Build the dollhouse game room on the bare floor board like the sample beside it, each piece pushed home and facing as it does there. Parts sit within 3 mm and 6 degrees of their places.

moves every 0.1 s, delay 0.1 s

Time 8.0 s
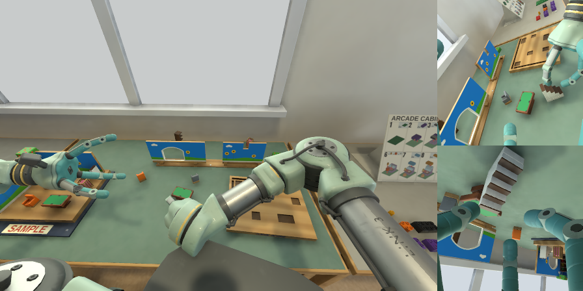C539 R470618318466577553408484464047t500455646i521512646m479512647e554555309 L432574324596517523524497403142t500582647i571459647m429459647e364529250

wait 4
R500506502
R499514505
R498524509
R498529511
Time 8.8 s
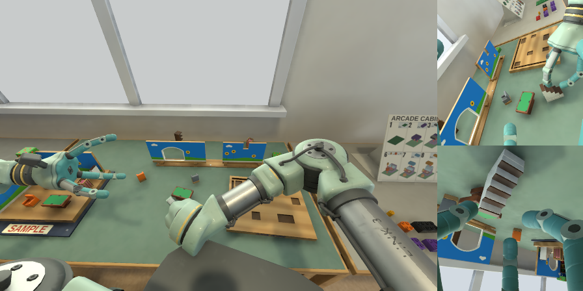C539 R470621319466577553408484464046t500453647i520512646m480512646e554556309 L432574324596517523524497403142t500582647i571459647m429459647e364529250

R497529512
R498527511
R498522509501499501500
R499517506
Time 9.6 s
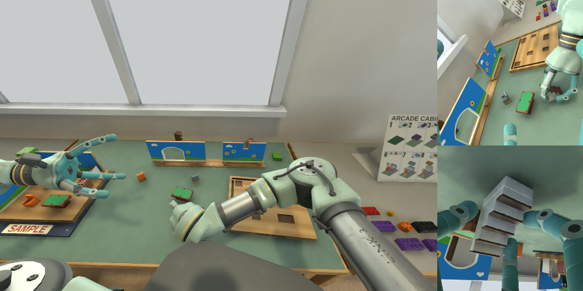C539 R469634324465577554408484463046t500453647i520512646m480512646e555568308 L432574324596517523524497403142t500582647i571459647m429459647e364529250

hold
hold
R501498499t500508501i497498501m503498501
hold
Rt500508500
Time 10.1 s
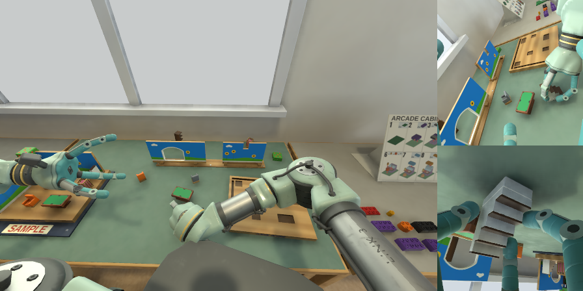C539 R468634324465577553408484463042t500457647i519511647m481511647e555568308 L432574324596517523524497403142t500582647i571459647m429459647e364529250

Rt500509499i497498500m503498500
Rt500509499i497498500m503498500
Ri497498500m503498500
Rt500507499i497498500m503498500
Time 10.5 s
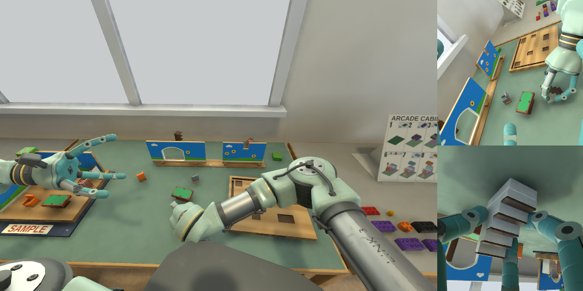C539 R469634324465577553408484463032t500466647i516510648m484510648e555568308 L432574324596517523524497403142t500582647i571459647m429459647e364529250

Rt500508499i497498500m502497500
Rt500508499i498497500m502496500
Rt500509498i498496500m501495500
Rt500510497i499494500m501493499
Rt500511496i499493499
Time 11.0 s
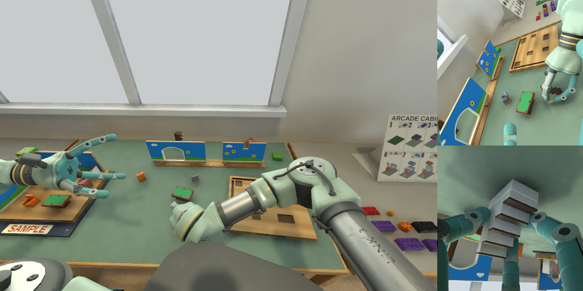C539 R469634324465577553408484463030t500468647i515510649m484511649e555568308 L432574324596517523524497403142t500582647i571459647m429459647e364529250

hold
hold
R500492499
R500484499
R500476499
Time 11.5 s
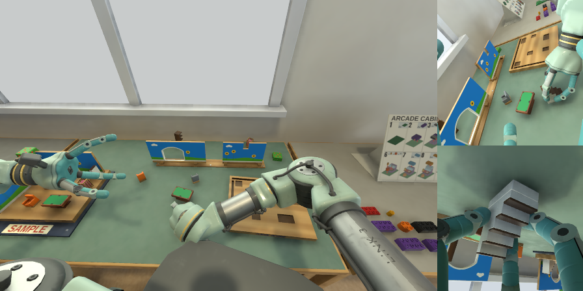C539 R469633324465577553408484463030t500468647i515510649m484510650e555567308 L432574324596517523524497403142t500582647i571459647m429459647e364529250

R500474499
R501479499
hold
hold
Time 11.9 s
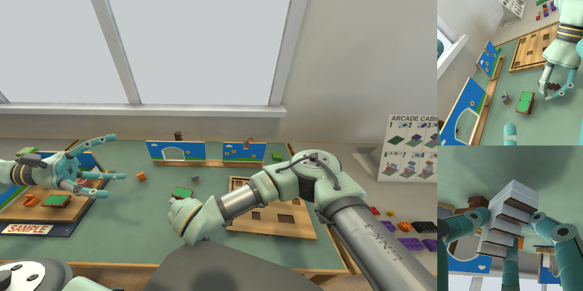C539 R468627324465577553408484463030t500468647i515510649m484510650e555562309 L432574324596517523524497403142t500582647i571459647m429459647e364529250

hold
hold
R507491501500506500500
R516486503500513500500
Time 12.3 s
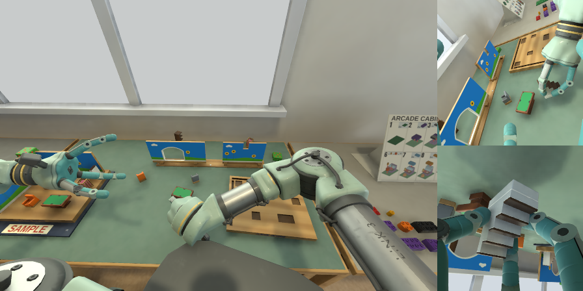C539 R469626324465577553408484463030t500468647i515510649m484510650e555561309 L432574324596517523524497403142t500582647i571459647m429459647e364529250

R532484508500521501500
R546487512500527500500
R558491516500531500500
R565494519500534500500
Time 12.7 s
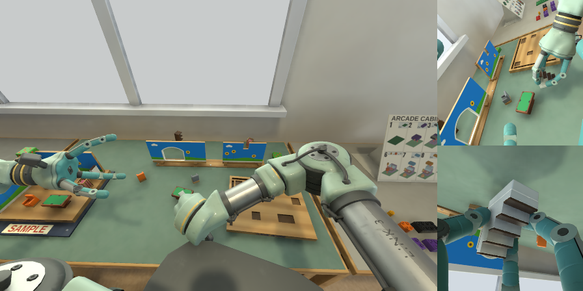C539 R478622327477577559403483484030t500468647i515510649m484510650e557558309 L432574324596517523524497403142t500582647i571459647m429459647e364529250

R568496520501536500500
R569497520501536500500
R569497520501537500500
R569498520500537500500t500502499
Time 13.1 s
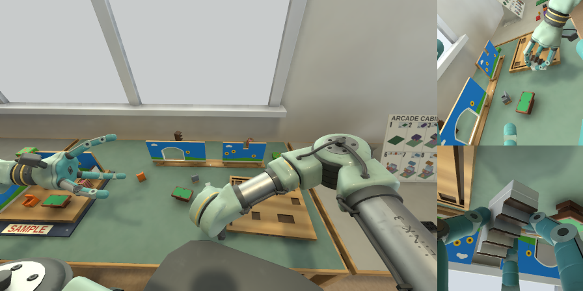C539 R499621334500577564403483520030t500468647i515510649m484510650e563552309 L432574324596517523524497403142t500582647i571459647m429459647e363529250

R570498521500537500500t500503499
R570498521500537500500t500506499
R570499521500537500500t500510498
R570499522501537500500t500512497
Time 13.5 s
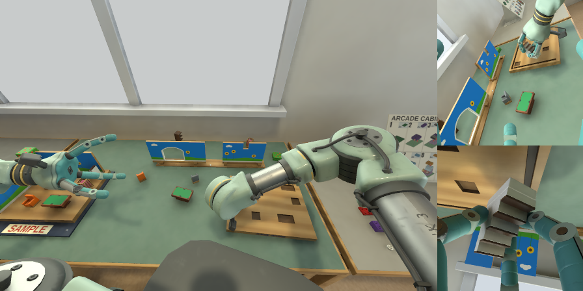C539 R521621340524577559419483555030t500466648i515508649m484508649e570547308 L432574324596517523524497403142t500582647i571459647m429459647e363529250

R570499522501536500500
R570499522500536500500e521496495
R570499522500536500500e521500495
R570499522500536500500
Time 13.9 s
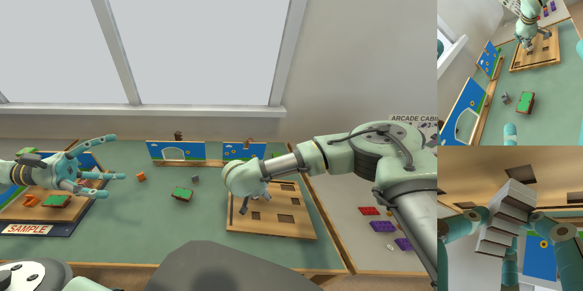C539 R543621347545577546446482582030t500467648i515508649m484509649e577544306 L432574324596517523524497403142t500582647i571459647m429459647e363529250

R568501521500536500500
R565501520501534500500
R559502518501530500500
R551504515501524500500
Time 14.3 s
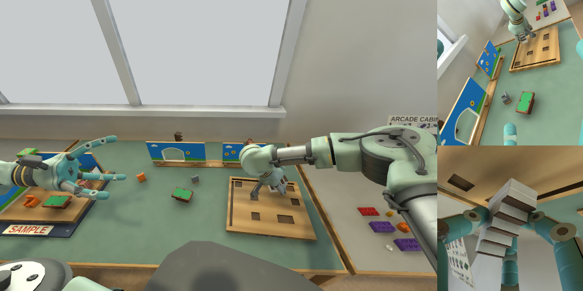C539 R564623353558577526480483596030t500467648i515508649m484509649e583545305 L431575324596517523524497403142t500582647i571459647m429459647e363530250

R540509511500516500500
R529512507
R517511504
hold
